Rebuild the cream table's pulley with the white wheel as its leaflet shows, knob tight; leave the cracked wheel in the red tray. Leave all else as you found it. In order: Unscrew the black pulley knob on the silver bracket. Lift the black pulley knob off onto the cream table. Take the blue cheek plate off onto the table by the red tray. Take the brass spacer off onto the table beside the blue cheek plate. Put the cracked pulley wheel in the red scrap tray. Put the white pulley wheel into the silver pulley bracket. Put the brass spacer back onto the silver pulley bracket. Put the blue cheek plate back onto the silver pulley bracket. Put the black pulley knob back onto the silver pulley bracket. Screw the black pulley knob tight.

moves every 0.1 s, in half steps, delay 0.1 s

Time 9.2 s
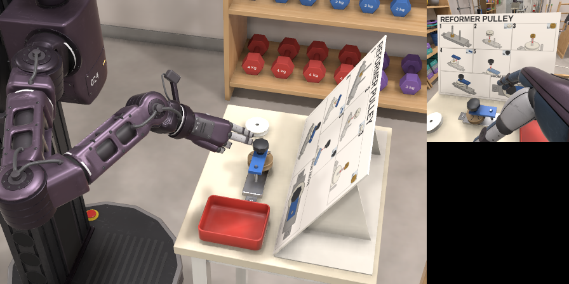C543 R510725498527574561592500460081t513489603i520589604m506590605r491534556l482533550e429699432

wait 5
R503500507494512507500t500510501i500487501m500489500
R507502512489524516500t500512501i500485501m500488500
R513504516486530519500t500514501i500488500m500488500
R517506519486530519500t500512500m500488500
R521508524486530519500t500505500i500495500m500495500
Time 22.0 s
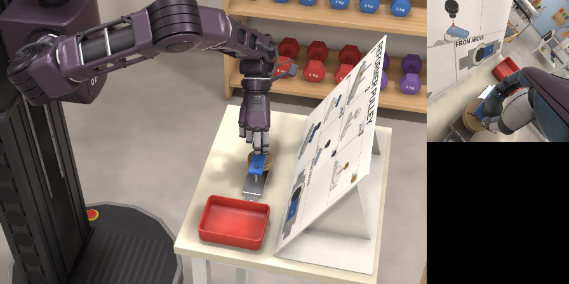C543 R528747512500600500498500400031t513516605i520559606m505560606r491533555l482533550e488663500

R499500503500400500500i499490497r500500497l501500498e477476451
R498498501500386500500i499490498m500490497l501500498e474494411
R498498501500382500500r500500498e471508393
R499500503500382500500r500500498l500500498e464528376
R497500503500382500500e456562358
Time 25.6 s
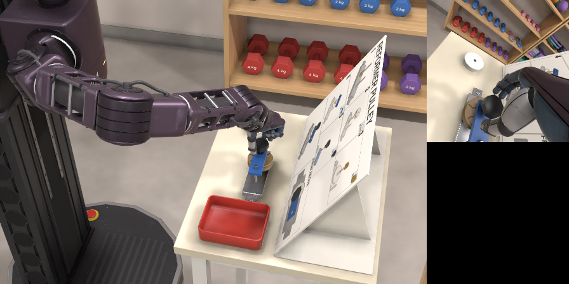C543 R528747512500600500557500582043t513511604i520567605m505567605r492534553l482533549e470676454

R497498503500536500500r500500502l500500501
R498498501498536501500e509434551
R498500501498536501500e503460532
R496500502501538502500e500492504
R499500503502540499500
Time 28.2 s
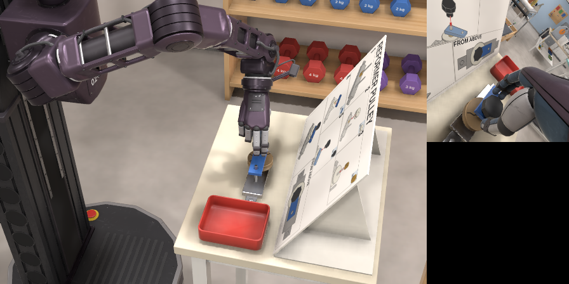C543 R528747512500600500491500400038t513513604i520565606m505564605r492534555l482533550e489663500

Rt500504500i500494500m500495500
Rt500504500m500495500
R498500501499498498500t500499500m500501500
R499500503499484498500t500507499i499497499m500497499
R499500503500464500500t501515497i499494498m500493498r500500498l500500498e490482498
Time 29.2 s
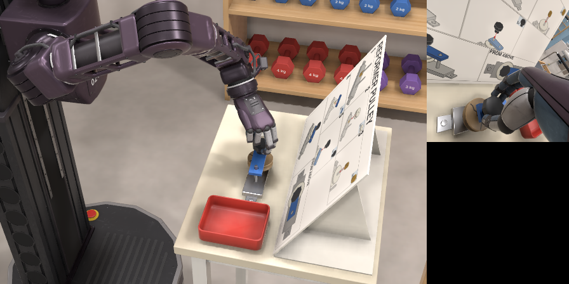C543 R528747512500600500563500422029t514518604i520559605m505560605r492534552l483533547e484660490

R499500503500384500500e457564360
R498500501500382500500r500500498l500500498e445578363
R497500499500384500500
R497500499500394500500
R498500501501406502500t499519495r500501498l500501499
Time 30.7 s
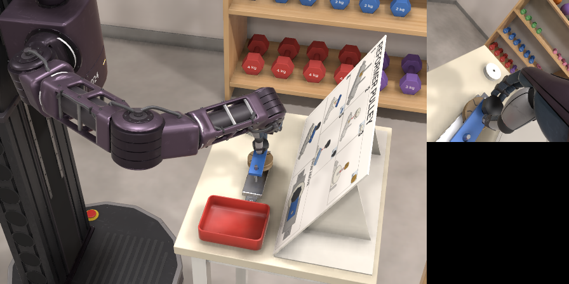C543 R528746512501600499500501600029t514518604i520560606m505560605r491535547l482535543e474689454

R500502500501418502500e547508558
R500500500499448503500
R501500502
hold
hold
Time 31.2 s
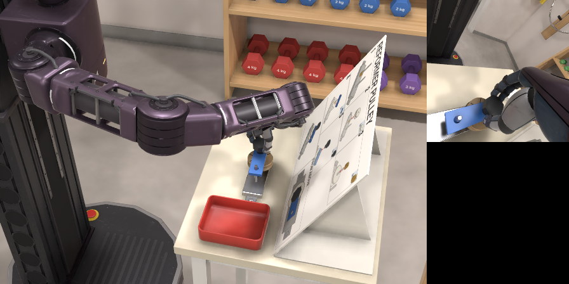C543 R528746512500600500452500588029t513518604i521560605m505560605r491536547l482535543e483692465

Rt500511498i499494499m500493498e502492504
R501498502500504500500t500502500i500499500m500499500
R501498502500516500500t500498500i500502500m500502500e492486491
R501500502500536500500t500497500i500504500m500504500
R500500500500570500500t500494500i500506500m500506500r500499501l500499501
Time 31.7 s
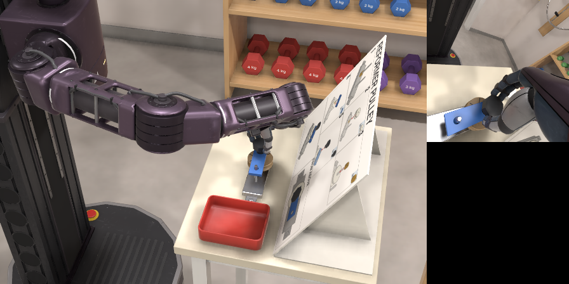C543 R528746512501600500458500591033t513517604i521562605m505562606r491536547l482535543e483691465

R498500501500600500500i499506500l500500502e446470441
R496498502500616500500t500497500i499503500m500502500r500498505l500499503
R497496503502614499500r500499504l501498505e452428470
R498496505504586498500
R497496503502556499500r500500502l500500502
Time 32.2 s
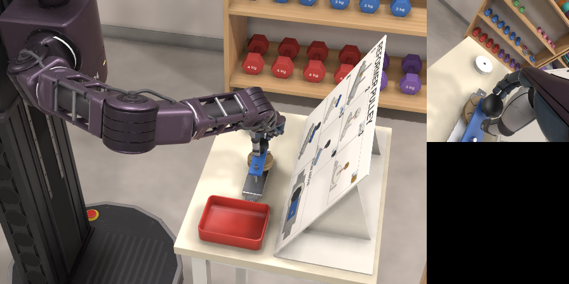C543 R529747512500600499542501591043t513512604i520567605m505567606r492534551l482533547e472681454

R499500503500538500500l500500502
R499500503500534500500r500500502
R499498503500534500500
R499498503500534500500r500500502e506442543
R498498501500534500500e502462530
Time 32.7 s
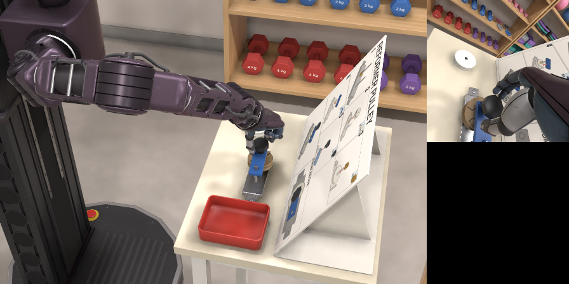C543 R528746512500600500570500571043t513511604i520567605m505567606r492534554l482533550e470666460

R496500502501536502500e500486509
R498500501500538500500e495514485
R501500502500540500500
R503498501499542498500e496546467
R502498504499542498500e501548471
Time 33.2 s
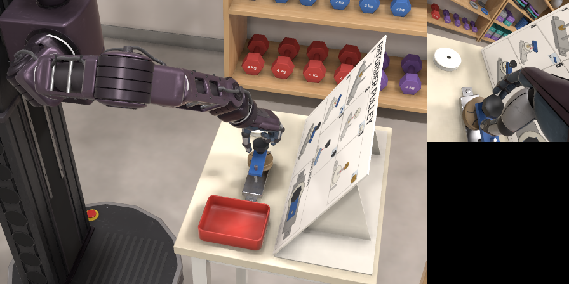C543 R528747512499600500589501545043t513511604i520567605m505567606r492534555l482533550e470664461

R501498502499548498500e506548478
R499498503500574500500e521544498
R499498503500600500500
R500500504500616500500e555498566
R498500505500618500500e559462601
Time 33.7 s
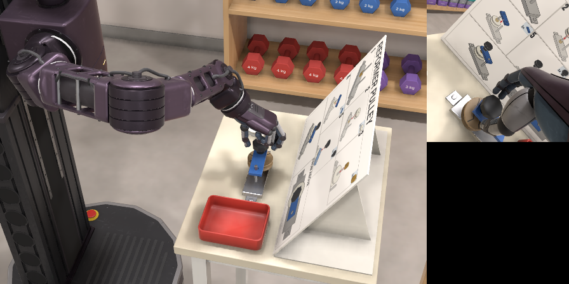C543 R528746512500600500599500483043t513511604i520567605m505567606r492534555l482533550e474675459

R497500503498618501500e551434628
R498498501497618499500e541438635
R500498500497620499500e531460628
R498498501498616501500e523474619
R499498503498598501500e516490591
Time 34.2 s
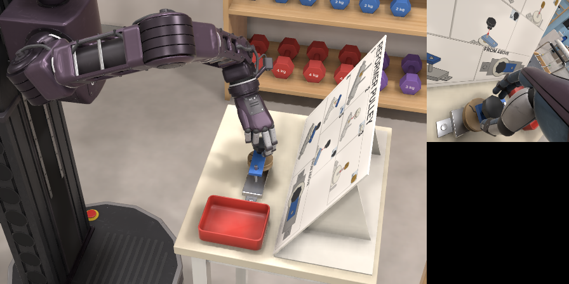C543 R528747512500600500535500406043t513511604i520567605m505567606r492534555l482533550e486664488

R500496504500574500500e512502558
R499498503500540500500
hold
hold
hold
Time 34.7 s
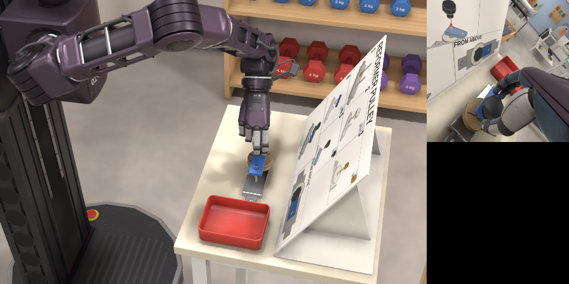C543 R528746512500600500492500400043t513511604i520567605m505567606r492534555l482533550e489663501

Rt500505500i500495500m500494500
hold
Rt500505500i500495500m500494500
Rt500504500i500494500m500494500
Rt500504500i500494500m500499500
R498498501500498500500t500501500i500499500m500498499
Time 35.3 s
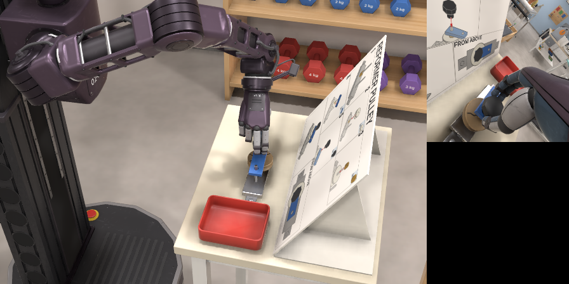C543 R528746512500600500492500400032t513516605i520561606m505561606r492534555l482533550e489663501

R499500503500484500500t500508499i499497499m500495498r500500499l500500499
R499500503500464500500t501514497i499494498m500492497r500500497l500500498
R498498501500430500500t501514497l501500498
R498498501500402500500t500514497i499493499m500491498r500500498l501501498e477478447
R498498501500386500500t500515497i499493499r500500498l501501498e473494413
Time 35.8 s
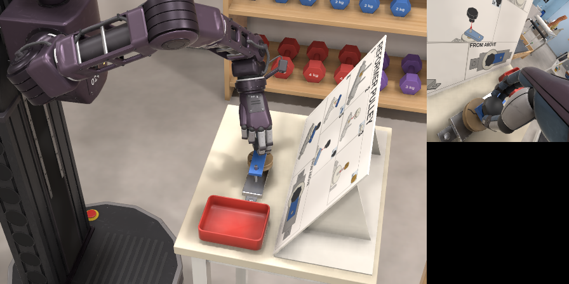C543 R528747512500600500527500404030t514517605i520560605m506560605r492534553l482533548e487661498

R498498501500382500500t500517495i499492498m499491497r500500498l500500498e471514388
R499500503500380500500t500520495i499491498m499490497r500500498l500500498e465542365
R499500503502380499500m500489496r500500498l500500498e454568354
R498500501502382499500i499490498r500500498e445578363
R497500499500384500500r500501498l500501498e441556395
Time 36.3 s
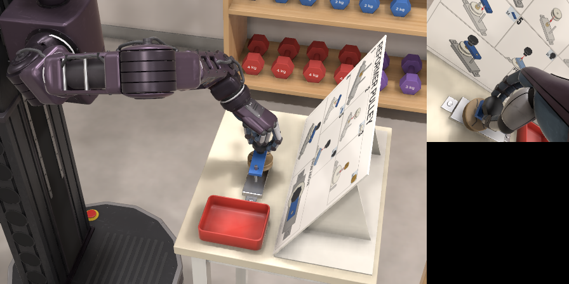C543 R528747512499600500597501474029t514518604i520559605m505560605r492534550l482534545e479666470

R498500501499396498500
R498500501500410500500
R497500499501418502500
R497500499501428502500t499520495r500501499
R500500500502438499500e498506496
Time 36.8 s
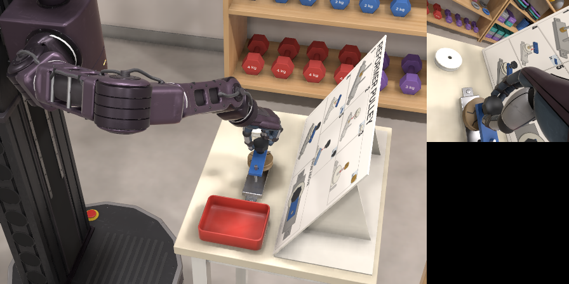C543 R528746512500600499583501555029t514518605i520560606m506560606r492535548l482535543e469672455

R502500499500442500500
R502500499500438500500
R502500499499422503500
R500500500501406502500
R500500500502394504500e541560528
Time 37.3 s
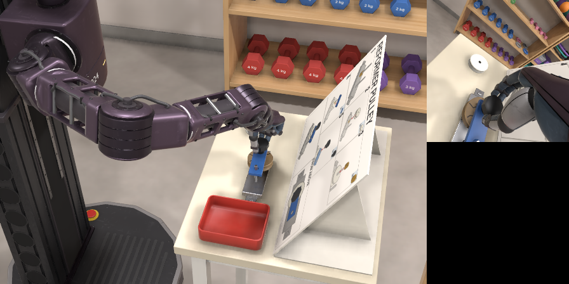C543 R528746512501600498537501593029t514518605i520560606m506560606r492536547l482535543e470682452

R500500500502388504500
R500500500501398502500t498519494i499489497e560526563
R500500500501418502500e548504560
R501500502501450502500
R501500502
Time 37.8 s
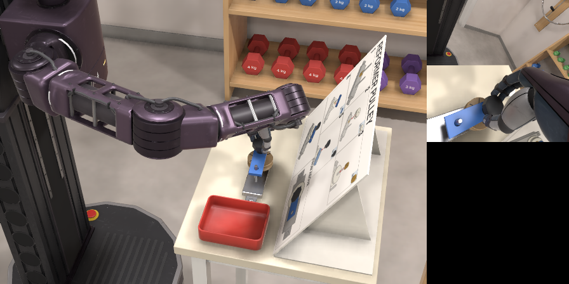C543 R528746512501600500456500590029t513519604i521560605m506561606r492536547l482535543e482692463

hold
R501500502498500501500
R501500502
Rt499511498i499494499m499493498
Rt500502500i500499500m500499500
R501498502500506500500t500498500i500502500m500502500
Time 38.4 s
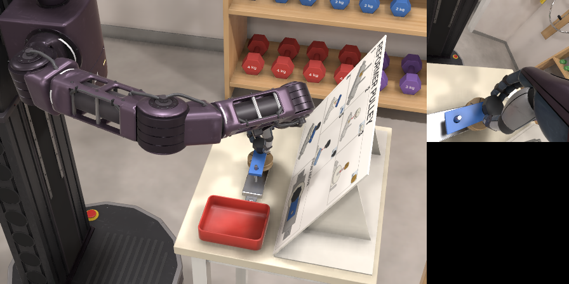C543 R528746512501600500452500588030t513518604i521560605m505561606r492536547l482535543e483692466

R501498502500522500500t500497500i500504500m501504500e489492485
R498500501501546502500t500494500i500506500m500506500r500500501l500500501
R498500501500578500500i499506500r500498503l500499503e459478450
R498498501500606500500t500497500i499503500m499502500r500499505
R497496503500618500500i499500500r500499503l501498503e441446449
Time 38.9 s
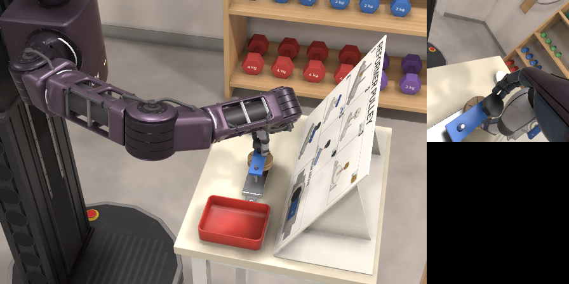C543 R529747512500600499490501600043t513512604i520568606m506568606r492534549l482534545e479689460

R498496505502608499500r500500502l501499503
R498496505502576499500r500500502l501499502e478434499
R498498505502550499500
R499500503502538499500r500500502l500500501
R499500503500536500500l500500501
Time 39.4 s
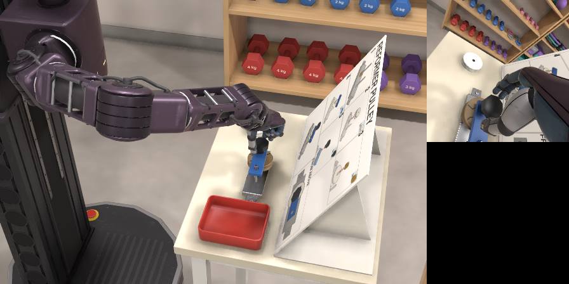C543 R528746512500600500559500581043t513512604i520567606m505567606r492534553l483532548e470675455

R499498503500536500500r500500502l500500501
R498498501500536500500l500500501e505436548
R496498502500538500500e502462530
R496500502500538500500e497498499
R499500503500540500500
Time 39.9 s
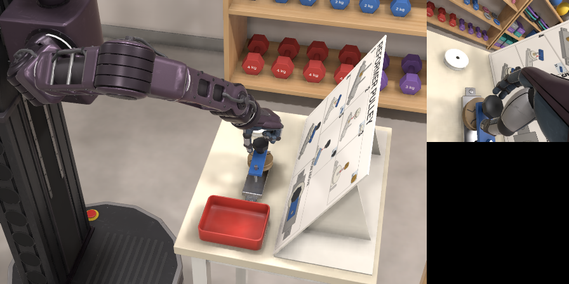C543 R528746512500600500581500558043t513512604i520567606m505567606r492534555l482532550e471661463

R503500501500540500500e496542467
R501498502500540500500e500546470
R501498502499542498500e503546477
R499498503499566498500
R501498502500594500500
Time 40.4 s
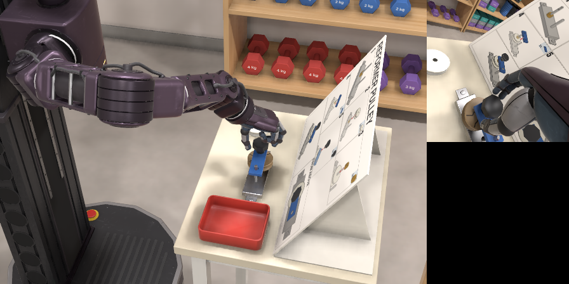C543 R528746512500600500597500525043t513512604i520567606m505567606r492534555l482532550e470670457

R500498504500612500500e551502558
R498500505500618500500e559476590
R498500505498618501500e553446623
R499500503498620501500e544440638
R498498501498620501500e533458627
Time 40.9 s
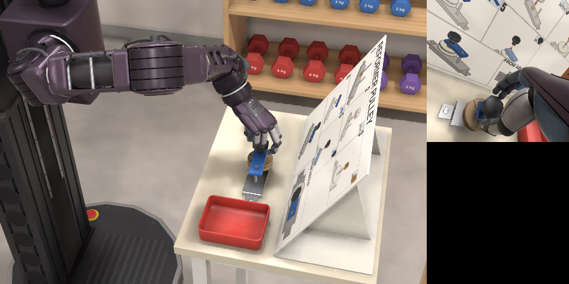C543 R528746512500600501574501433043t513512604i520567606m505567606r492534555l482532550e482668474

R498498501498618501500e525478613
R498498501498602501500e519492594
R499498503498582501500e513500571
R499498503500550500500
R499498503
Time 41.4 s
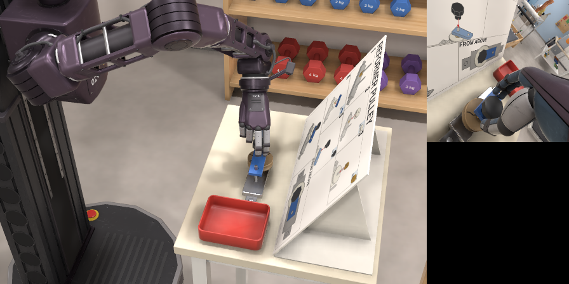C543 R528746512500600500496500400043t513512604i520567606m505567606r492534555l482532550e488662499

hold
hold
hold
Rt500505500i500495500m500494500
hold
Rt500505500i500494500m500494500
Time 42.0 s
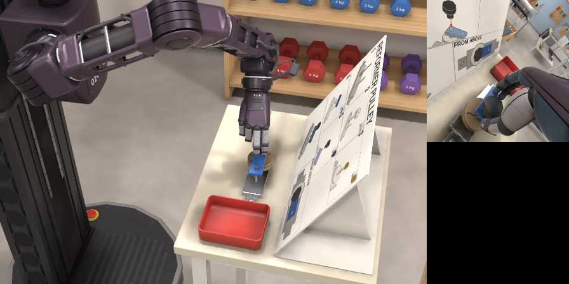C543 R528746512500600500492500400038t513514604i520564606m505564606r492534555l482532550e488663501

Rt500504500i500494500m500494500
Rt500499500i500494500m500496500
R499500503499498498500t500503499i500497499m500497498
R499500503499484498500t500512497i499495498m500495497r500500498l500501499
R499500503500464500500t501520496i499492498m500492497l500500498
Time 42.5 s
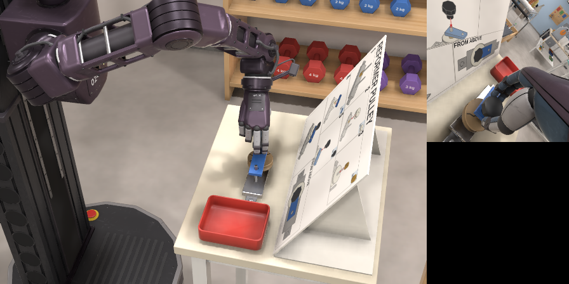C543 R528746512500600500493500400031t513516604i520560606m505560605r492534555l482533550e488663501

R499498503500432500500t501520495i499491498m500491497r500500497l501500498
R498498501498402501500i499490498m500490497l501500498e479480446
R498500501498386501500r500500498l501500498e476498410
R500500500500382500500r500500498l500500498e471518384
R499500503502380499500r500500498l500500498e464538367
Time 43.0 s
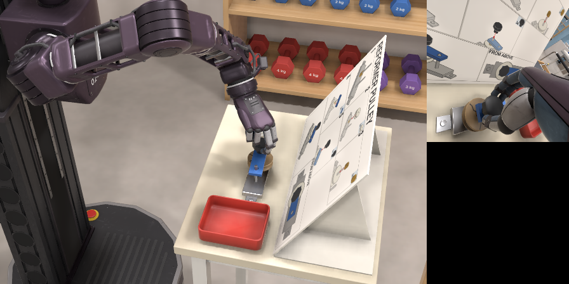C543 R528746512500600499563499422029t514518604i520559605m505559605r492534552l483533547e484659490

R499500503500382500500e456562358
R498500501500380500500r499500498l500500498e445576363
R500500500500384500500
R498500501500396500500
R498500501500408500500t499519495r500501498l500501499
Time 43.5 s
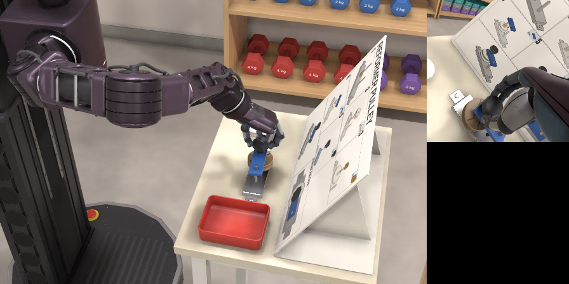C543 R528746512500600499599500514029t514518604i520559605m505559605r491534549l482533544e473672459

R498502501501418502500
R500500500501430502500e494494496
R502500499500440500500
R502500499500442500500
R500500500500438500500
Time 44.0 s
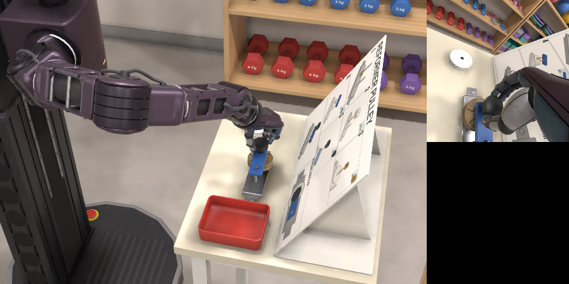C543 R528746512500600499570500571029t514518604i520559605m505560605r492535547l482534543e469672455

R500502500498422501500
R500500500500404500500
R500500500501392502500e544562531
R500500500501386502500
R500500500499398503500e557526562
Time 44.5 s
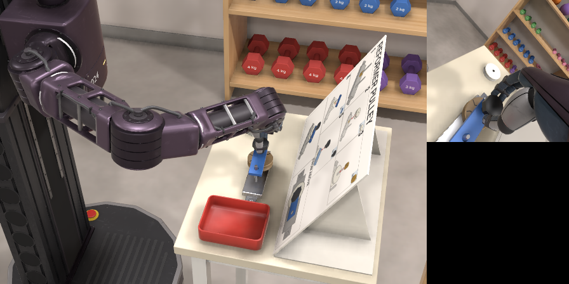C543 R528746512501600500500500600029t514518604i520560606m505560605r492535547l482534543e474689454

R500500500499418503500e549500562
R500500500498450501500
hold
hold
hold
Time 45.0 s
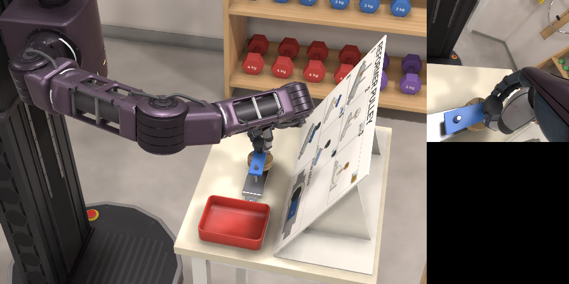C543 R528746512500600501452500588029t514518604i520560606m505560605r492535547l482534543e483692465

R501500502498500501500t499511498i499493499m500494499r500501500l500501500
R500500500498502501500t500502500i500499500m500499500r500501500l500501500
R500500500498516501500t500498500i500502500m500502500r500499500l500499500
R500500500498536501500t500496500i500504500m500504500r500499500l500499500
R499500503497568499500t500494500i500507500m500506500r500499501l500499501e463480455
R499500503497598499500t499495500i499506499m500505499r500500503
R497496503500616500500i500503499m500502499l501499504e442448447
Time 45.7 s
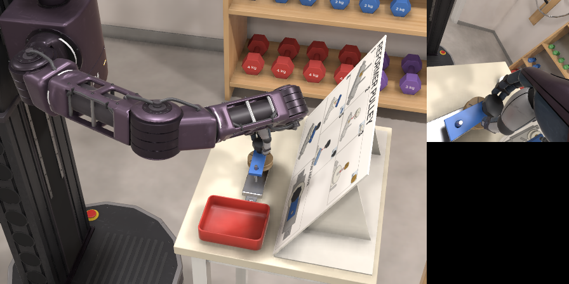C543 R529746512500600499476501597038t514514604i520565606m505565606r492534548l481534543e479690461

R497496503502616499500t499499500i500500499r500500505
R497496503502588499500i500499500
R498498505502558499500r500500504l500500501
R499500503502542499500r500500502l500500501e495440519
R499500503499538498500r500500502l500500501
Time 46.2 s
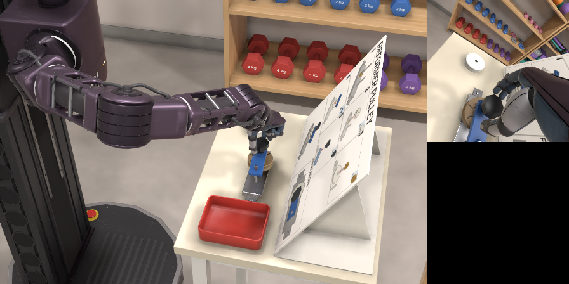C543 R528746512500600499555501583043t513511604i520567605m505567605r492534554l482533547e470676454

R499498503499538498500l500500501
R499498503500538500500l500500502e505438546
R496498502500538500500e500466524
R496500502500540500500
R499498503500542500500e496532471
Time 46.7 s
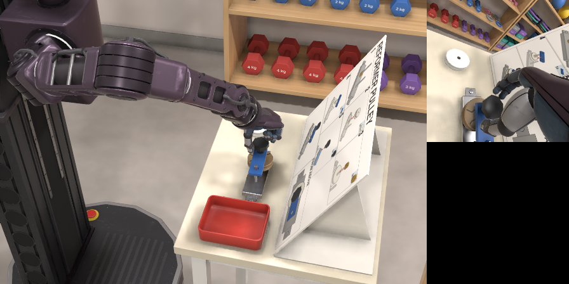C543 R528746512500600499579500561043t513511604i520567605m505567605r492534556l482532550e471661464

R503498501500542500500e498548464
R503498501500542500500e498544470
R501500502499546498500e505544482
R499500503499570498500
R499498503500598500500
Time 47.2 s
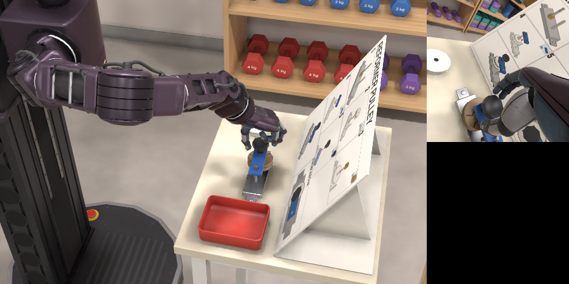C543 R528746512500600500596500527043t513511604i520567605m505567605r492534556l482533550e471670457

R500498504500614500500e554496564
R498500505500618500500e557466597
R497500503500618500500e550438631
R498498501497620499500e539442636
R500496500497620499500e532464625
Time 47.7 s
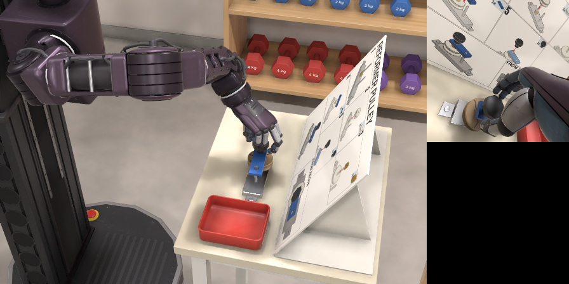C543 R528747512500600501578501438043t513511604i520567605m505567605r492534556l482533550e482667475

R498498501498618501500e526484611
R499498503500602500500e517494591
R500498504500580500500e513504566
R499498503500546500500
hold
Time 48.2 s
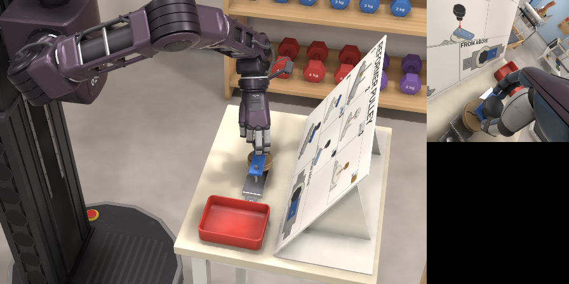C543 R528746512501600500497500400043t513511604i520567605m505567605r492534556l482533550e488662500

hold
hold
hold
Rt500505500i500495500m500496500
hold
Rt500505500i500495500m500496500
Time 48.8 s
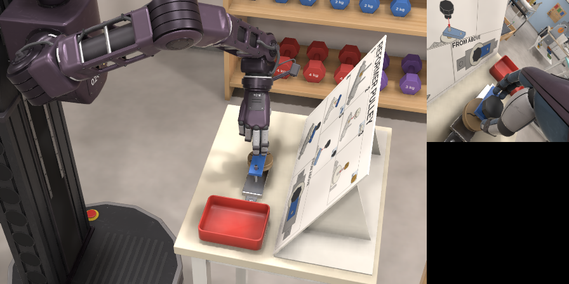C543 R528746512500600500490500401041t513512604i520566605m505566605r492534556l482533550e488663501

Rt500504500i500495500m500496500
Rt500504500i500496500m500496500
R499498503500498500500t500499500i500501500m500496500
R499498503500484500500t500503500i500498500m500499500
R499498503500464500500t501511498i499494499m500496499r500500498l501501499
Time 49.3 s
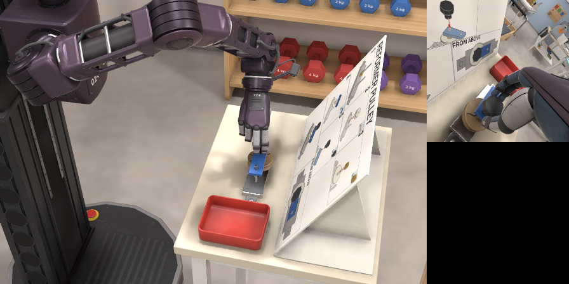C543 R528746512500600500490500400032t513516605i520561605m505561605r492534556l482533550e488663501

R500500500500430500500t501518496i499491498m500493497l501500498
R498500501498402501500t500513497i499493499m500494498r500500497l501500498e479476450
R498500501500386500500t500515496i499492498m500493498l500500498e476496410
R498500501500382500500t501517496i499491498m500492498r500500498l500500498e473518383
R498500501500380500500t501519495i499490497m500491497r500500498l500500498e465540365
